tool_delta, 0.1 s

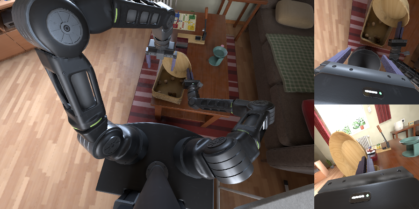R 229 774 593, -4 4 100, 99 14 3, 5. L 20 560 456, 0 100 0, 99 0 -17, 110. Camera 1439, 0 92 39, 100 0 0

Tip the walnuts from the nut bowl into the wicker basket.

R502499499500503499495 L500500500500500500500
